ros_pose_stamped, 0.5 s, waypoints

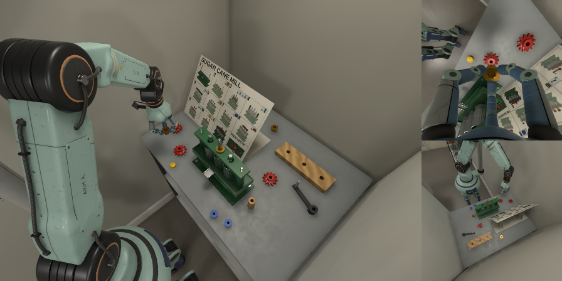R 354 317 995, -1 1 -100, 99 11 0, 25, tips 0 -21 145, 18 10 145, -18 10 145. Base. Camera 193 -245 1659, 32 48 -82, 77 -63 -7
pose: {position: {x: 0.3537, y: 0.3165, z: 0.9954}, orientation: {x: -0.669, y: -0.743, z: -0.001, w: 0.005}}
gripper: {position: 0.0250}
thumb: {thumb_x: 0.0000, thumb_y: -0.0209, thumb_z: 0.1455}
index: {index_x: 0.0180, index_y: 0.0097, index_z: 0.1454}
middle: {middle_x: -0.0175, middle_y: 0.0101, middle_z: 0.1449}
base: {forward: 0.0000, left: 0.0000, turn_left: 0.000}

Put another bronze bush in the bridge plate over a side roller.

pose: {position: {x: 0.3914, y: 0.2207, z: 1.0654}, orientation: {x: -0.666, y: -0.746, z: -0.003, w: -0.002}}
gripper: {position: 0.0106}
thumb: {thumb_x: 0.0000, thumb_y: -0.0052, thumb_z: 0.1384}
index: {index_x: -0.0012, index_y: -0.0019, index_z: 0.1344}
middle: {middle_x: 0.0010, middle_y: -0.0009, middle_z: 0.1350}
base: {forward: 0.0005, left: -0.0005, turn_left: 0.000}
